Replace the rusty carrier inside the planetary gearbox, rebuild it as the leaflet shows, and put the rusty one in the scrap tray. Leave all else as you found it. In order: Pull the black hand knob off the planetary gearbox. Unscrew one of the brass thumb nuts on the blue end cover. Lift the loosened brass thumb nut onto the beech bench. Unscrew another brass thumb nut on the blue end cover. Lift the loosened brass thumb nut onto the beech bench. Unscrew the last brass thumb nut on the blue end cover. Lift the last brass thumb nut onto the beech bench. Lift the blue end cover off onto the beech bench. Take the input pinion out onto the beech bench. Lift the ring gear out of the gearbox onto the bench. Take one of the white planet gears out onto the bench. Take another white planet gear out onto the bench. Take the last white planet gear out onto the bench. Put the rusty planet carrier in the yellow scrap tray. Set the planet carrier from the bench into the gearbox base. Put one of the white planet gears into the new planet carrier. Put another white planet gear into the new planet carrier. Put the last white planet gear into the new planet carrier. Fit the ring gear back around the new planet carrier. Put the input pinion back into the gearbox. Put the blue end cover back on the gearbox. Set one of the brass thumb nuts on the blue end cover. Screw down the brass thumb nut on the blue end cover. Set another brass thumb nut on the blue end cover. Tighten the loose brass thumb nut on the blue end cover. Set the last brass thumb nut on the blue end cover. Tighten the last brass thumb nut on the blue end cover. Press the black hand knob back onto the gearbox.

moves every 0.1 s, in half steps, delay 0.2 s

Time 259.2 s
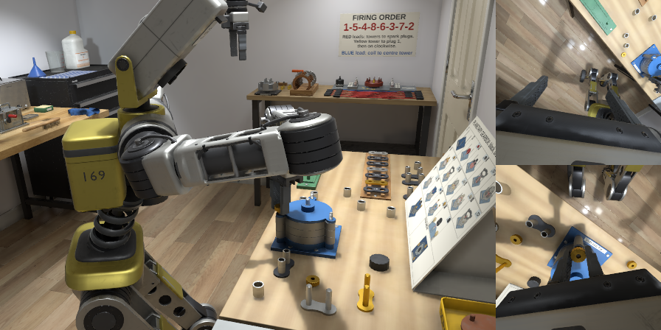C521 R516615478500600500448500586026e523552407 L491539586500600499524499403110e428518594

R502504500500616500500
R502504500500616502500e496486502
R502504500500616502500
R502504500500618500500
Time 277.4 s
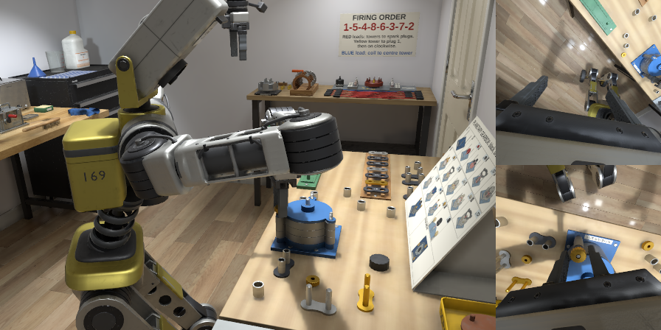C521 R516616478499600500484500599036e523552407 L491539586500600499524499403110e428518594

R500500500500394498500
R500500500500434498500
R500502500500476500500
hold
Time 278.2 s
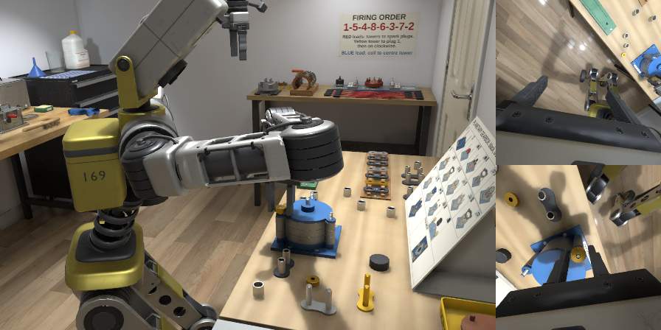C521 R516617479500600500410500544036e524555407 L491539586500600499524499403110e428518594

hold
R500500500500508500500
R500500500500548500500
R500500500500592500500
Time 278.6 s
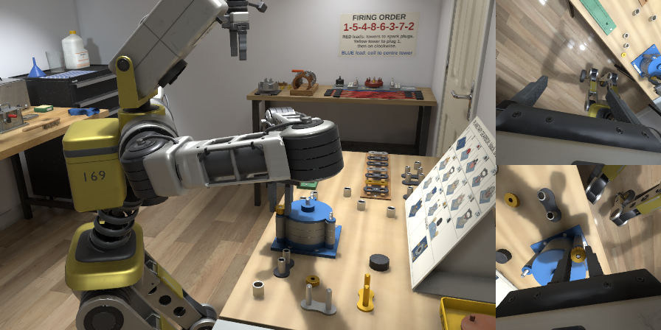C521 R516617479500600500411500545026e524555407 L491539586500600499524499403110e428518594

R500500500500610500500e498488498
R500500500500614500500
R500500500500614502500e496484502
R500500500500614502500
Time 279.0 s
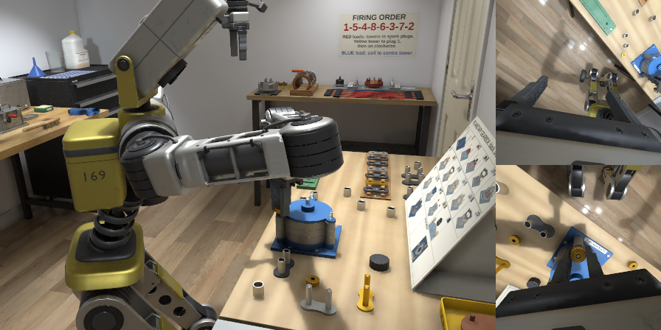C521 R516617479500600500459500591026e523553407 L491539586500600499524499403110e428518594

R500500500500616502500
R500500500500616500500e496486502
R500500500500614500500
R500500500500614500500
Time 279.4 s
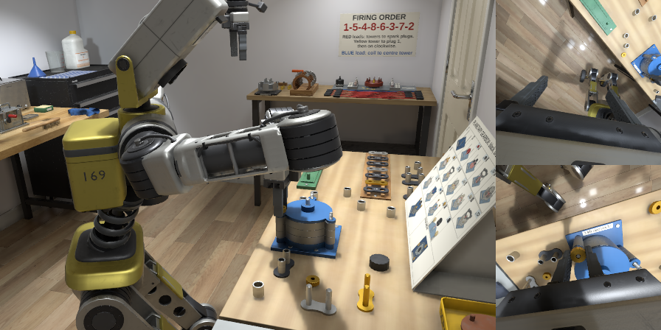C521 R516617478500600500544500590026e523551407 L491539586500600499524499403110e428518594

R500500500500616502500e496484504
R500500500500616502500
R500500500498614502500
R500500500498614502500e494482506
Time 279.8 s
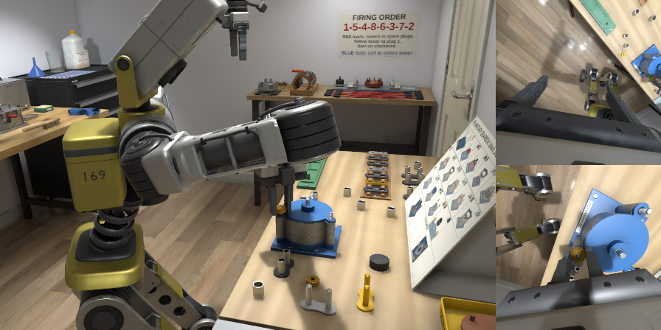C521 R516617478500600501594500535026e522547408 L491539586500600499524499403110e428518594

R500500502500616502500
R500500500500616502500
R500500500500614502500
R500500500500614502500e494482504
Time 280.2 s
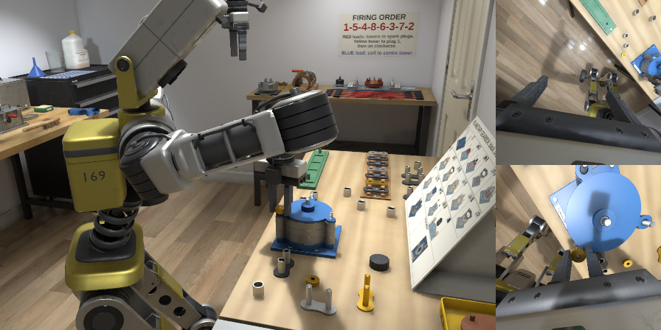C521 R516617478500600500581500441026e521544409 L491539586500600499524499403110e428518594

R500500500500614502500
R502500500500616502500
R502500500500616502500e491478509
R502500500500614500500
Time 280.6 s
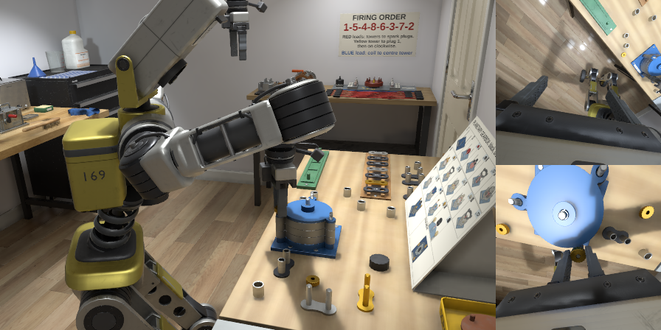C521 R516617478500600500507500400026e520540410 L491539586500600499524499403110e428518594

R502500500500614500500
R502500500500606500500
R502500500500566500500
R500498500500524500500
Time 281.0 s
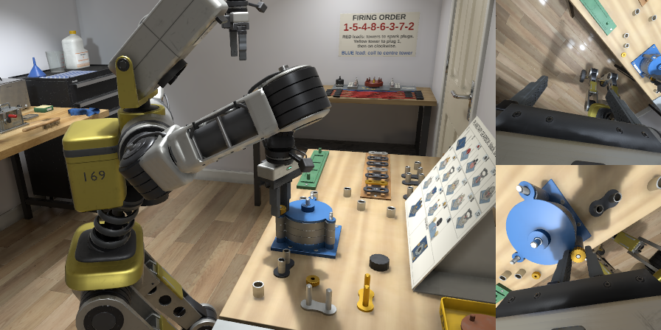C521 R516617479500600501436500423026e518535411 L491539586500600499524499403110e428518594

hold
hold
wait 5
R500498500500500500510
hold
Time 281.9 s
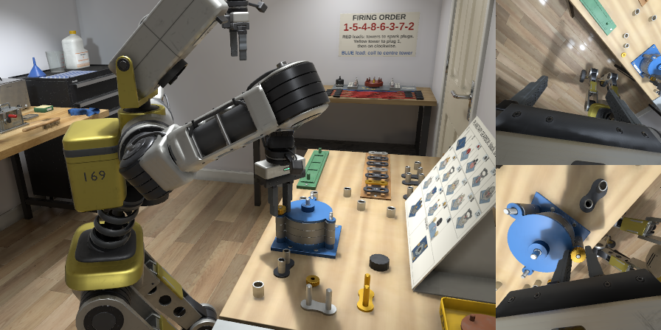C521 R516617479500600501416500446026e517534412 L491539586500600499524499403110e428518594

R500498500
hold
R500500500500474500500
R500500500500428500500e504508498
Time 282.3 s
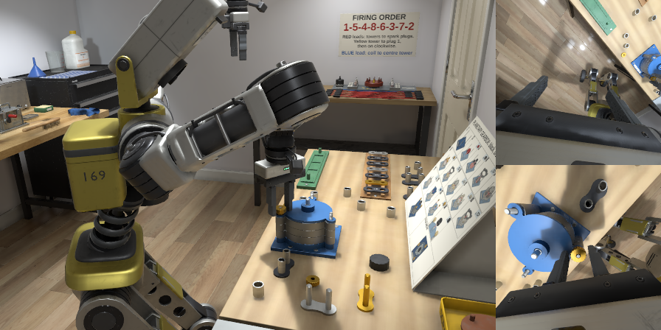C521 R516617479500600501416500446036e517534412 L491539586500600499524499403110e428518594

R500500500500396500500
R500500500500386500500
R500500500500384500500
R500502500500386498500
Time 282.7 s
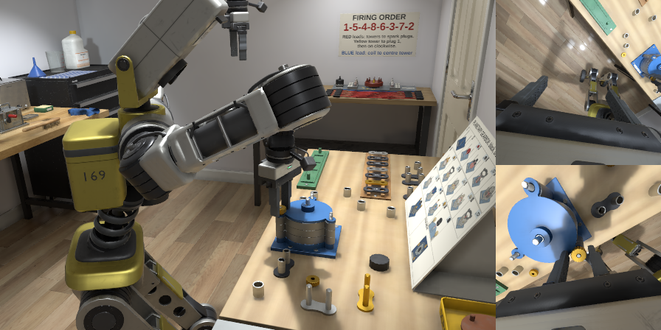C521 R516616479500600501450500414036e518536411 L491539586500600499524499403110e428518594

R500502500500386500500e506516496
R500500500500384500500
R500500500500386500500
R500500500502386500500
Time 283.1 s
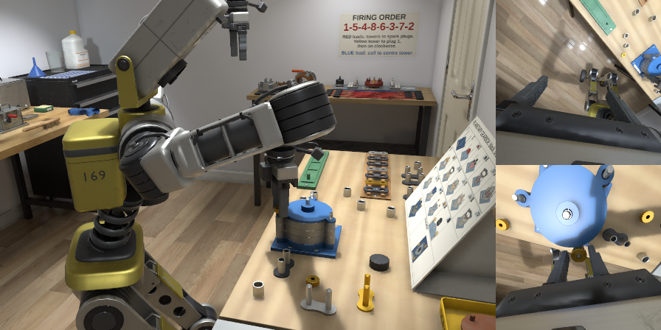C521 R516617479500600500524500403036e520541410 L491539586500600499524499403110e428518594

R500500500502386500500e504514494
R500500498500386500500
R500500500500384498500
R500500500500384500500e504512498
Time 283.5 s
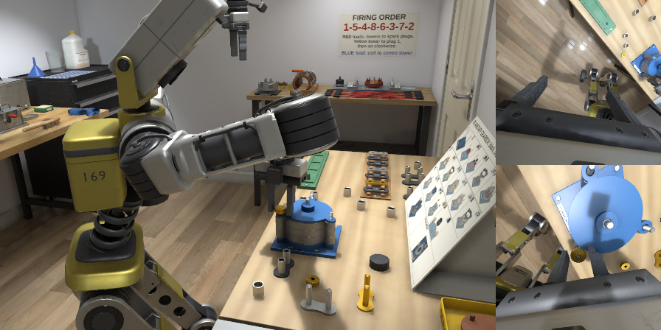C521 R516617479499600501594501466036e521545408 L491539586500600499524499403110e428518594

R500500500500386500500
R500500500502386500500
R500500500502386500500e502510498
R500500500500386500500
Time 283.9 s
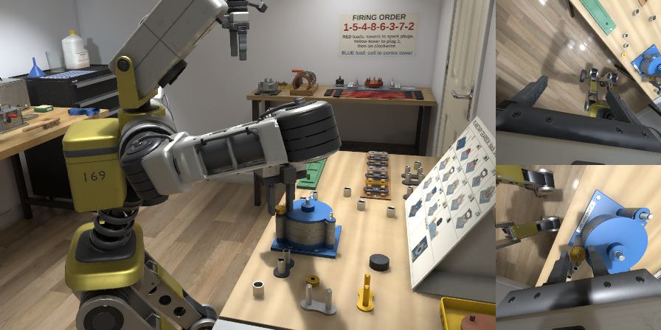C521 R516616479500600500586500550036e522548408 L491539586500600499524499403110e428518594

R500500500500384500500
R500500500500384500500
R500500500500386498500e502508502
R500500500500386500500
